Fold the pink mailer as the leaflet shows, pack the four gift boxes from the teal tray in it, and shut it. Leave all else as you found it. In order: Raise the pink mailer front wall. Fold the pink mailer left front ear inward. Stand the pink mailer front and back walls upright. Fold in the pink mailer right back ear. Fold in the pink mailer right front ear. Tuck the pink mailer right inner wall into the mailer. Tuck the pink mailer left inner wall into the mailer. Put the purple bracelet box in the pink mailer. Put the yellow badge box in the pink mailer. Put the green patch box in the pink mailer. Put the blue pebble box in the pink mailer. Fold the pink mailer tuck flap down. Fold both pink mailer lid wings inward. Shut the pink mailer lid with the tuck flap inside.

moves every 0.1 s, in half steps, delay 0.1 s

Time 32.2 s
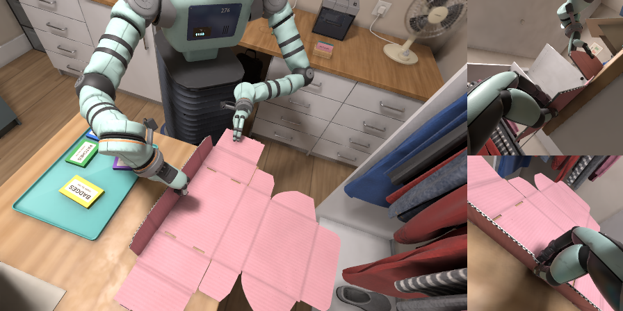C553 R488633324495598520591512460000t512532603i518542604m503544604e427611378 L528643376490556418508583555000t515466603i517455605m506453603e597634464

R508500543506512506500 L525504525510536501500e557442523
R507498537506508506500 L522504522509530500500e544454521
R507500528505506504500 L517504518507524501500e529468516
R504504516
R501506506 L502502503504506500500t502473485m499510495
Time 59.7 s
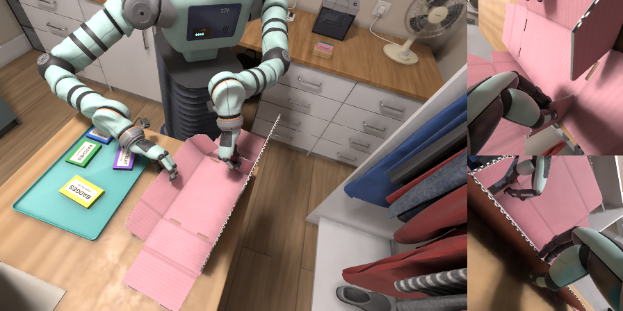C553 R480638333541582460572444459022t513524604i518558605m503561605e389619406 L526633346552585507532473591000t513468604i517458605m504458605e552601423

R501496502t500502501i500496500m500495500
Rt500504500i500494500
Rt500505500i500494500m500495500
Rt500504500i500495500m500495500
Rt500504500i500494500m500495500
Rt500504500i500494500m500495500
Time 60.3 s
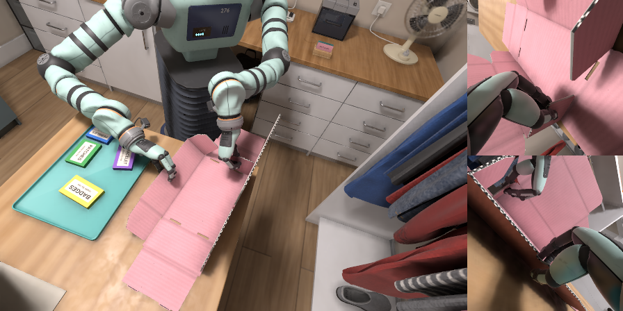C553 R480638333541582460572444458013t513527604i518552606m503554605e389619406 L526633346552585507532473591000t513468604i517458605m504458605e552601423

Rt500504500i500494500m500495500
Rt500504500i500499499m500495500
Rt500505500m500495500
R501498502501500502500t499500500m500497500
R504494500506498510500t501511496i499489497m500496498
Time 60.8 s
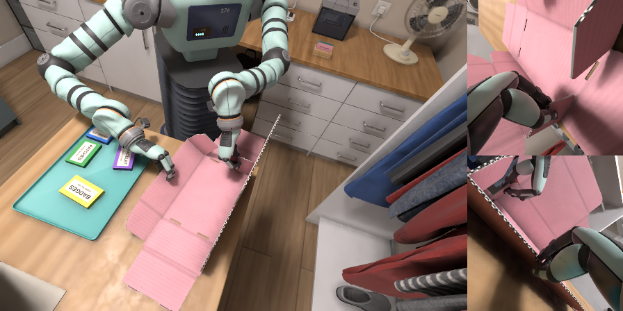C553 R480637333541582460572444458003t513532605i518548605m503547606e389619406 L526633346552585507532473591000t513468604i517458605m504458605e552601423

R510490497511496519500t503523489i499482493m501492495
R511488496513496520500t504531482i498477489m501489493
R511488496514496522500t504529484
R511488496514494522500t504528484
R511490496517496522500
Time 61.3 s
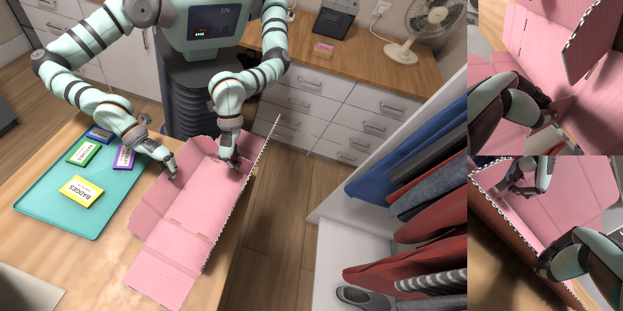C553 R482636332529590469580459457000t513535604i517545605m504546605e392610398 L526633346552585507532473591000t513468604i517458605m504458605e552601423

R516490496517498527500 Lt504469483i497525485m500503498
R519488494516498532500
R521490493515498535500
R521490493515498535500
R521494493515498531500
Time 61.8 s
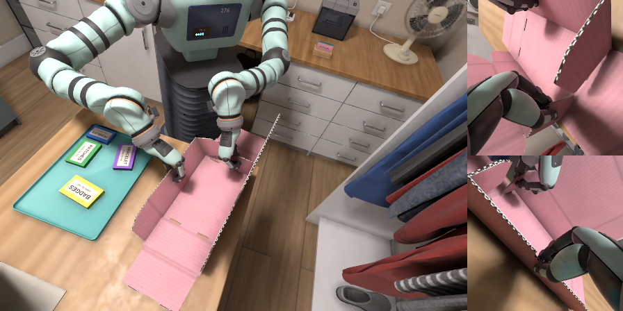C553 R485633330504598483589488455000t514534604i518544605m504545604e402602386 L526633346552585507532473591000t513468604i518458605m503457604e552601423

R523496492514500529500
R523498492515500531500
R521500493513498527500m500492496
R514500497507498517500
hold
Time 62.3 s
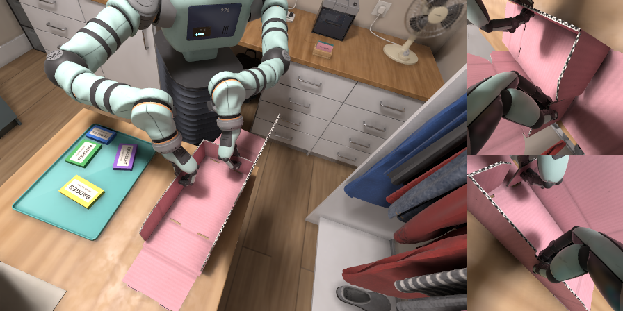C553 R490632328477597496588519457000t514534604i518544605m504544604e418596377 L526633346552585507532473591000t513468604i518458605m503457604e552601423

hold
R503500501500500500500
hold
hold
R502486503 L502488503e500484496
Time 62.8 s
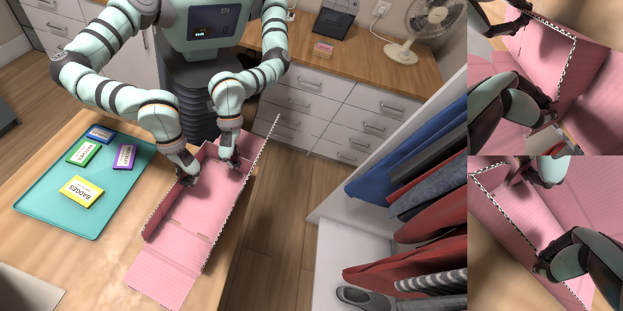C553 R490632328474596497588522457000t514534604i518544605m504544604e420595376 L526633346552585507532473591000t513468604i518458605m503457604e552601423

R502474503 L502474503t503469483m500503499e503470494
R502466503 L500466504e501470493
R506464506 L502466508
R515472519500506500500 L515472515500506500500
R529482532500512500500t505529483m500493497 L531480519500512500500
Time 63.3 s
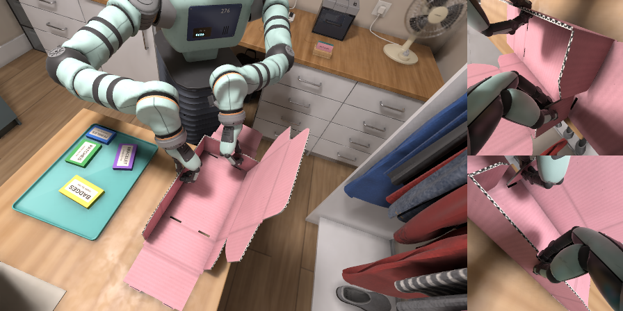C553 R491626328474596497588522457000t512534604i518543605m504544604e420592375 L526628346552585507531473591000t513468604i518458605m503458604e554596422

R541486541500514500500 L546486525503516501500m500501500
R548486549500516500500 L555486529503518501500
R554484555500520500500 L560486530500520500500
R556486558500522500500 L561486532502520499500
R557488557500520500500 L564488533502522499500
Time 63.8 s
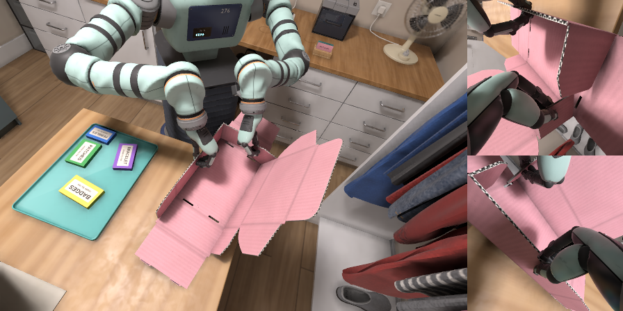C553 R501623339473596501580523444000t512534604i518542605m505544604e425588373 L539624351552585499545474585000t513468604i518458605m503458605e571602426

R557490557499520498500 L563490531502522499500
R555494554502520499500 L560492529503520501500
R551496550502518499500 L554496527503518501500
R543496545500516500500 L545498523500516500500
R536496535500514500500t507530483 L536496519500514500500
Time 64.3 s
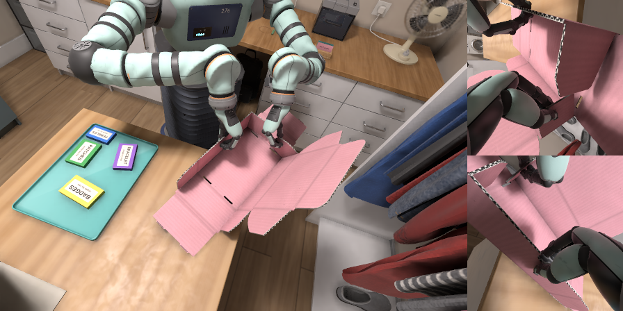C553 R516621354474596506568522430000t512534604i518542605m505544604e438584371 L556622359551585490560473575000t513468604i518458605m503458605e587606434

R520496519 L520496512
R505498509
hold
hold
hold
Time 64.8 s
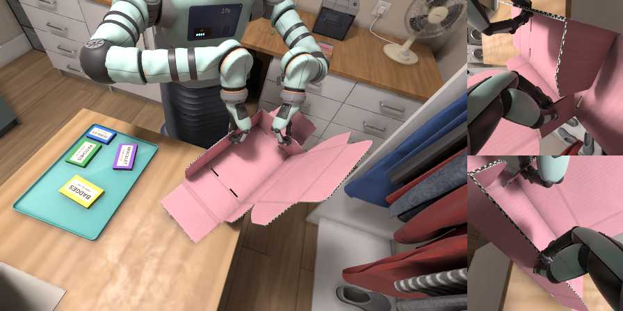C553 R521621359475596507563522426000t512534604i518542605m505544604e443582371 L561623361550585486565473571000t513468604i518458605m503458605e591607437

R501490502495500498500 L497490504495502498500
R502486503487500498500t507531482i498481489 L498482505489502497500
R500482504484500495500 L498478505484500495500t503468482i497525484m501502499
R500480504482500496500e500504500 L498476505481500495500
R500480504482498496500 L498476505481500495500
